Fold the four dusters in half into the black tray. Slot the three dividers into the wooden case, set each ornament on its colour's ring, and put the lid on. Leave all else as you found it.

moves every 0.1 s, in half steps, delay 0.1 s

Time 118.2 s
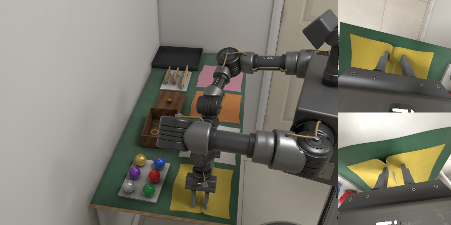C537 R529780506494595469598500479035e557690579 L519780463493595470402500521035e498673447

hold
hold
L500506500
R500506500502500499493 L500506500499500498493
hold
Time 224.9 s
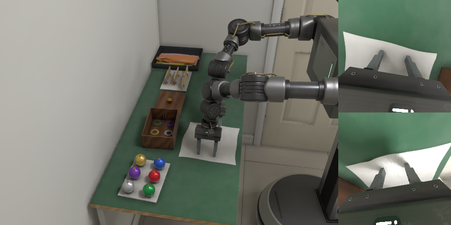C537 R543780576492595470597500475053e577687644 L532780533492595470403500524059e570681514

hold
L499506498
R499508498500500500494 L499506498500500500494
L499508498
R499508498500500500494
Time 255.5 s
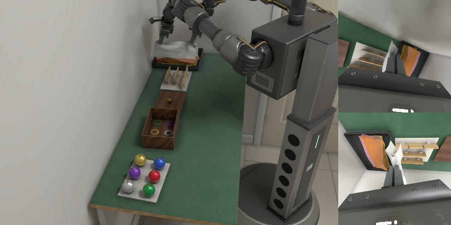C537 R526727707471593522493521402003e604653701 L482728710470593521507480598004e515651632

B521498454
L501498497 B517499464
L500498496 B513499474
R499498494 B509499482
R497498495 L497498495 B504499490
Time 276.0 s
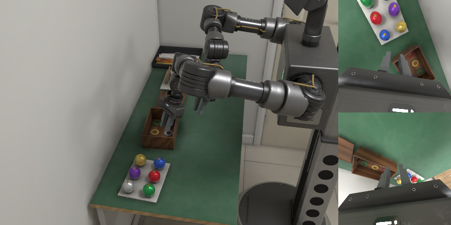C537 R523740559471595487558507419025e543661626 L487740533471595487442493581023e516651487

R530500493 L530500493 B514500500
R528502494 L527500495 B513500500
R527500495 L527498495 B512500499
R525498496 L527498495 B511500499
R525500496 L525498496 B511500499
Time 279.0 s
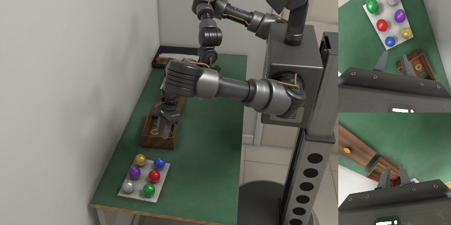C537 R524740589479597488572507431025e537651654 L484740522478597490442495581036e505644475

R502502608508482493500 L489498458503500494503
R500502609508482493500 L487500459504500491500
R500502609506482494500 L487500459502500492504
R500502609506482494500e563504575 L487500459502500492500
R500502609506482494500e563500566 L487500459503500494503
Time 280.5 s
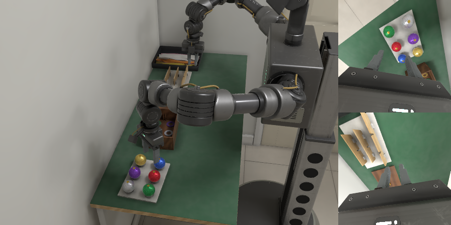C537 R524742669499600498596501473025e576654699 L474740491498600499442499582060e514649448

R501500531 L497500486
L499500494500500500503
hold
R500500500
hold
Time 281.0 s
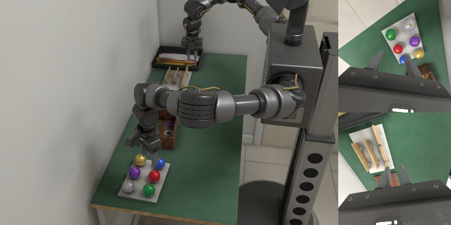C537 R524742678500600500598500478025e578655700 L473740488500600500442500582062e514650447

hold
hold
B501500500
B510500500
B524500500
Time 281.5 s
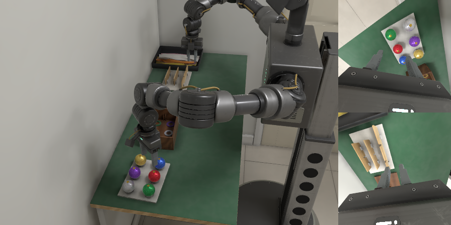C537 R524742678500600500598500478025e577655700 L473740488500600500442499582063e514650447

B537500500
B541500501
B536500501
B520500501
hold
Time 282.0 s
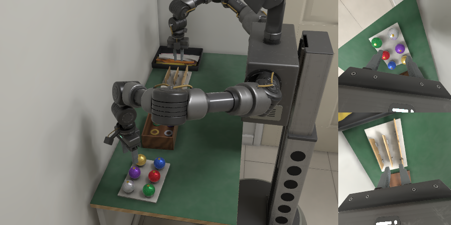C537 R504743683501600500598499478025e561655704 L454741493501600500442500582063e497650451

hold
hold
hold
hold
hold
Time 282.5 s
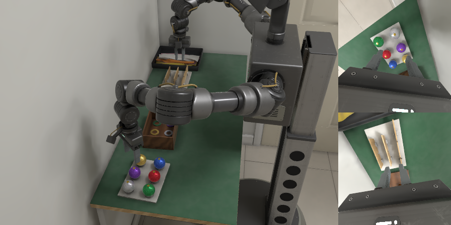C537 R507742682499600500598501478025e559655704 L456739492499600500442499582063e496650451

hold
hold
hold
hold
R496506502
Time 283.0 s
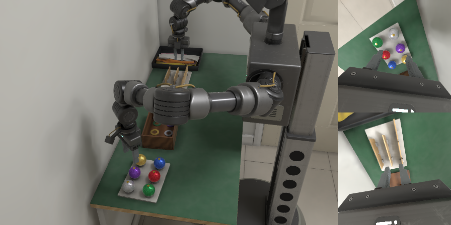C537 R506742682500600500598500478025e559655704 L456739492499600500442499582063e496650451

R507518505
R521532509
R531548515
R535564518500498500497
R529574516
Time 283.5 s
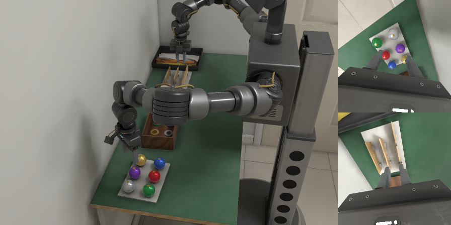C537 R510749684500600500598500478025e561658706 L455740492500600500442499582063e496650451

R522578511
R512580505
R505578502e485534497
R502564499e487530498
R500544500e493528499
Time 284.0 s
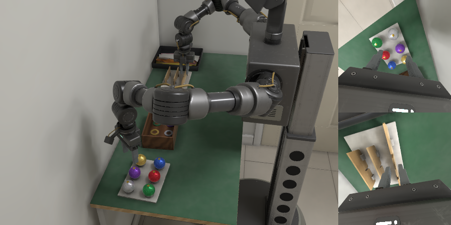C537 R514769686500600500598500479022e562669708 L455740492500600500442500582063e496650451

R500524500e498522501
hold
hold
hold
R502498499500500500494
R502500499500500500478
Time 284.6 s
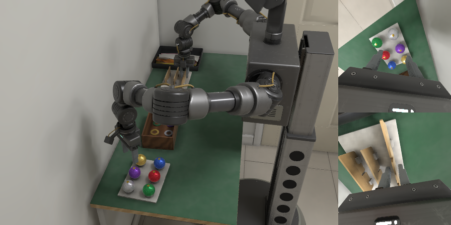C537 R514773686500600500598500479022e561673708 L455740492500600500442500582063e496650451

R503500501
hold
hold
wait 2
R502496499
R502492499
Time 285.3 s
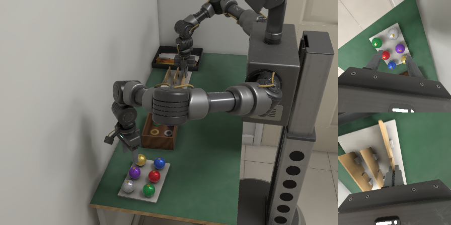C537 R514773686500600500598500479004e561673708 L455740492500600500442500582063e496650451

R500486500
R500484500
R500484500
R500486500
R500484500
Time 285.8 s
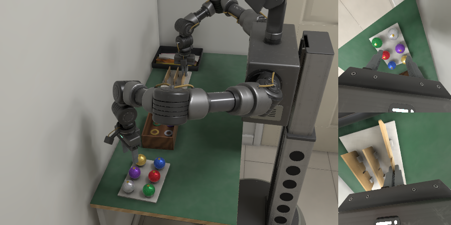C537 R514770686500600500598500479004e562671709 L455740492500600500442500582063e496650451

R500484500
R500486500
R500490500
hold
hold
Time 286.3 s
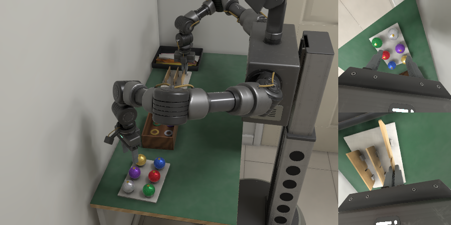C537 R514767686500600500598500479004e563669709 L455740492500600500442500582063e496650451

hold
R498478496
R498454492
R493430479
R488426461
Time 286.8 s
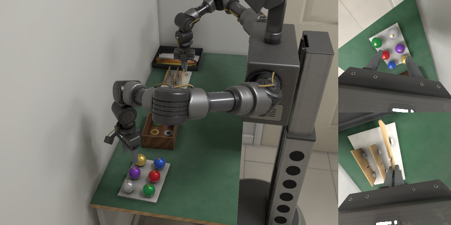C537 R514761685500600500598500479004e563667709 L455740492500600500442500582063e496650451

R480446433499498498500e461464473
R475474416499496498500e445474466
R472492406e434484458
R471496404500496500500
R473496403
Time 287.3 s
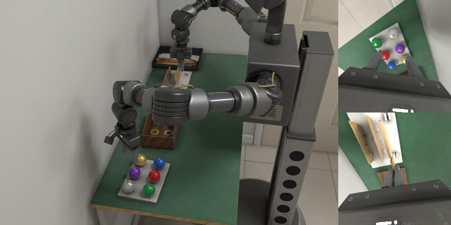C537 R508752667501600500598499481004e554660703 L455740492500600500442500582063e496650451

R473496403
R473496403498498501500
R473498403
R473498403e437494434
R472498406500498500500e439492428
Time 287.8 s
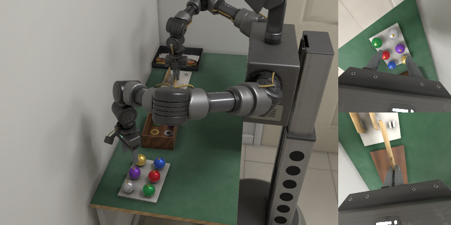C537 R502751643500600500598500482004e537659689 L455740492500600500442500582063e496650451

R472496406e442496427
R474498405e447496422
R473498403
R473498403498498501500
R473498403
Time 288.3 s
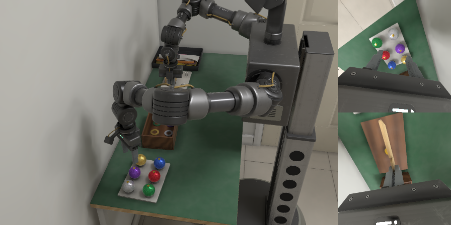C537 R495751619500600500599500483004e523658670 L455740492500600500442500582063e496650451

R474498405500498500500
R474500405500498500500e468484406
R474498405e474476401
R473498403
R473498408
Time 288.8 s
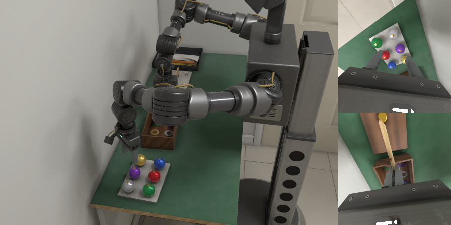C537 R488750596501600500599499485004e514656648 L455740492500600500442500582063e496650451

R478500426
R485500447500498500500
R494500472
hold
hold
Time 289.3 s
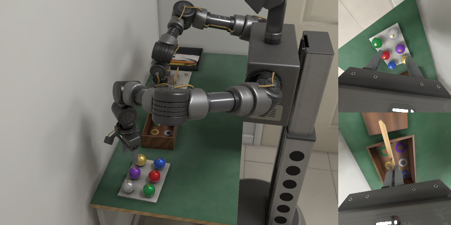C537 R484750581501600500599499486004e511658631 L455740492500600500442500582063e496650451

R501500502498500501500
hold
hold
R498502492
R496504484
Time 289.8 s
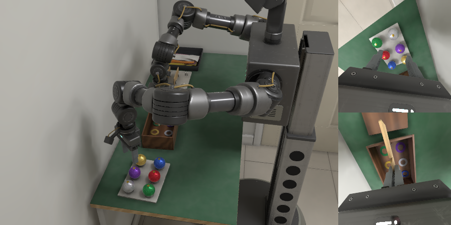C537 R484750581500600499599500486004e511658632 L455740492500600500442500582063e496650451

R496508475
R494510472501502502500
R492512468
R495514469
R498512476
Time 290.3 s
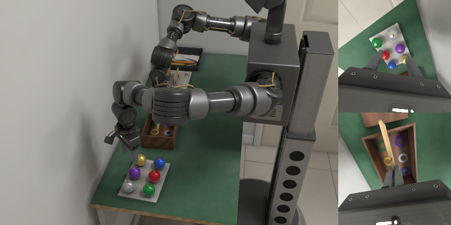C537 R482753575500600500599500485004e510660626 L455740492500600500442500582063e496650451

R499510485
R498506492
hold
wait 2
R503502501
R503506501502500499500
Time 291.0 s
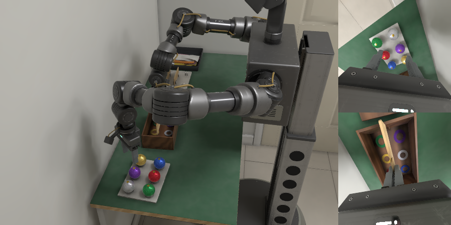C537 R482755572500600500599500485004e510662622 L455740492500600500442500582063e496650451

R503510501
R500512500
R500512500
R500512500
R503512501
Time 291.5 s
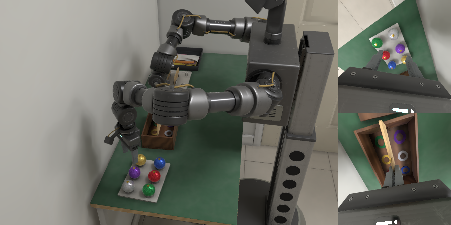C537 R482757572500600501599500485004e509664621 L455740492500600500442500582063e496650451

R502512499
R500512500
R500512500
R500510500
R500510500
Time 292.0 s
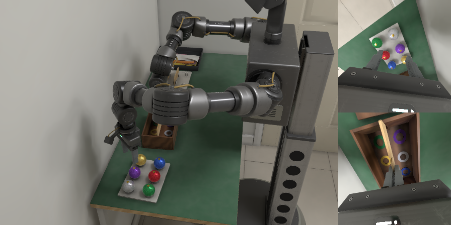C537 R482760572500600501599500485004e509666620 L455740492500600500442500582063e496650451

R500512500
R501514502
R501512502
R500510500
R500510500
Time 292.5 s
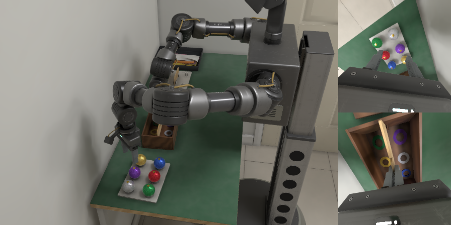C537 R482763572500600501599500485004e509668620 L455740492500600500442500582063e496650451

R500512500
R500512500
R500512500e500502496
R502512499
R502512499
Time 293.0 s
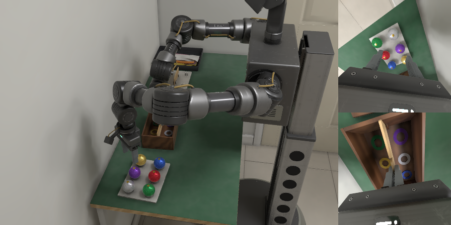C537 R482766572500600500599500485004e509670620 L455740492500600500442500582063e496650451

R503512501
R501512502
R501512502
R500512500
R500512500
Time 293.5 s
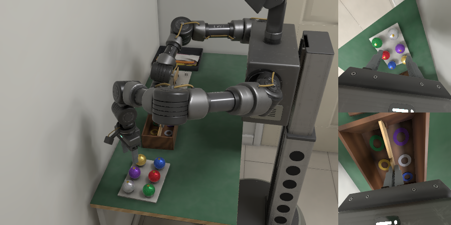C537 R482769572500600501599500485004e509672619 L455740492500600500442500582063e496650451

R500512500
R500512500
R501512502
R501512502
R501512502
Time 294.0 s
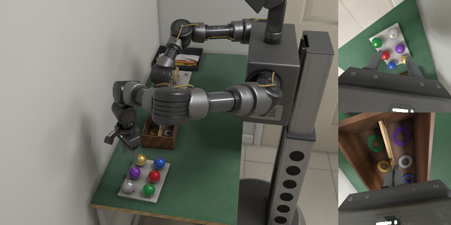C537 R482772572500600500599500485004e508674619 L455740492500600500442500582063e496650451

R500508500
hold
R500500500
hold
hold
hold
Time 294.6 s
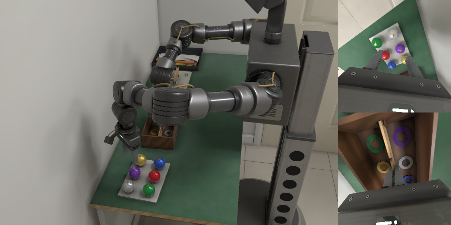C537 R482774572500600500599500485004e508675619 L455740492500600500442500582063e496650451

hold
hold
R500500500500500500517
hold
hold
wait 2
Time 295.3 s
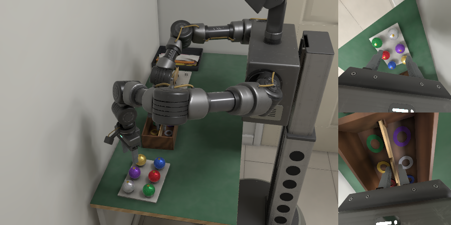C537 R482774572500600500599500485021e508675619 L455740492500600500442500582063e496650451

hold
R502484499
R503468501
R501450502
R500440504
R503440514
R505444527
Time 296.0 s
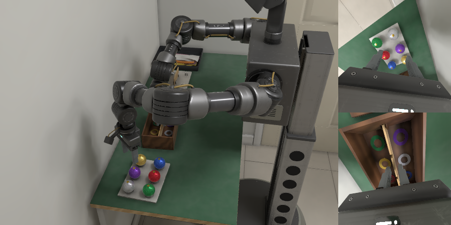C537 R482765572500600500599500485021e509669620 L455740492500600500442500582063e496650451

R507452542
R508458548
R507468542
R504478529
R501488515
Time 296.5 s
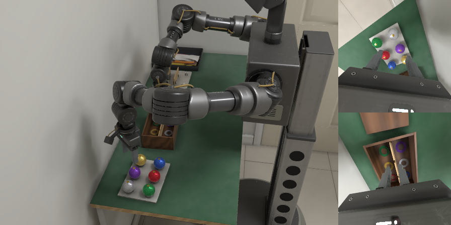C537 R484754581500600500599500485021e510661631 L455740492500600500442500582063e496650451

hold
hold
hold
hold
R505500522e504492520
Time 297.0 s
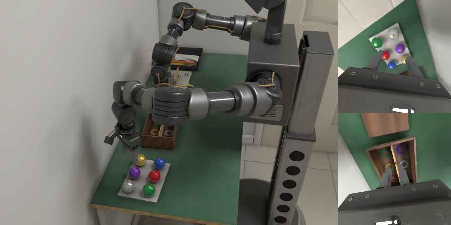C537 R484752583500600500599500485021e511660633 L455740492500600500442500582063e496650451

R509500547e508490544
R513500575e513490570
R514500590
R515500599500502500500
R515500596
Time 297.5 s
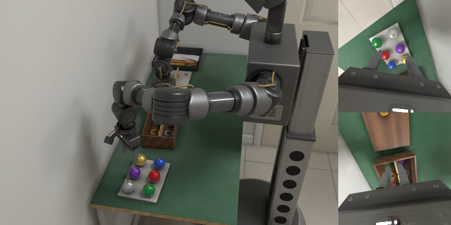C537 R486753598500600500599500485021e513658644 L455740492500600500442500582063e496650451

R515500596500502500500
R517500595
R516500598e538492579
R516500598e540488569
R515500596500502500500
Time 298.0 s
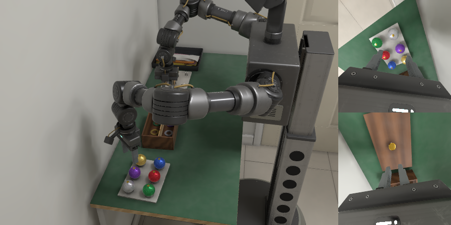C537 R490753622500600500599500484021e521657666 L455740492500600500442500582063e496650451

R515500594
R515500596
R516502598502502499500
R516502598
R516502598500502500500
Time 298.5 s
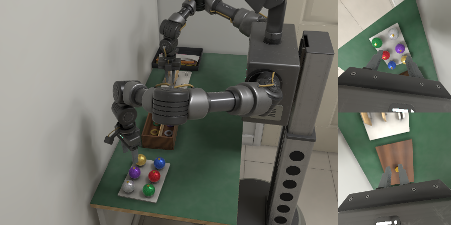C537 R494753646500600500598500482021e532657683 L455740492500600500442500582063e496650451

R515500596500502500500e554498553
R515502596e550500546
R516502593500504500500e551500543
R516508593e550506541
R516522589
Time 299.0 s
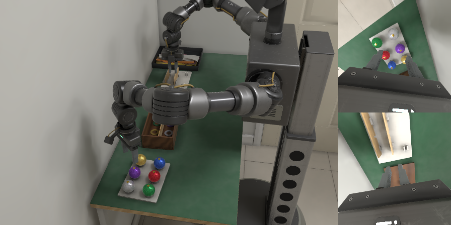C537 R498753670500600500598500480021e545658696 L455740492500600500442500582063e496650451

R515542578502502499500e530536530
R511566553e518558525
R506582528e502560512
R503574510e491544500
R500554500
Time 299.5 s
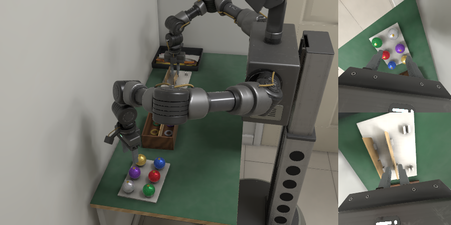C537 R501768684501600500598499479021e551667702 L455740492500600500442500582063e496650451

R501528497
hold
hold
R500500500500500500493
hold
